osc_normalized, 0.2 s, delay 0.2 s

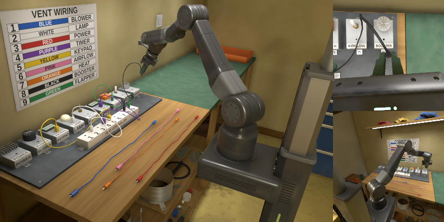R 705 -406 176, 47 -10 -88, 4 -99 13, 13. Base. Camera -54 988 695, 35 -83 -43, -90 -42 7

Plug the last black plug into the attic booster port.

[0.125, 0.010, -0.161, 0.064, -0.078, -0.065, 0.99, 0.000, 0.000, 0.000]
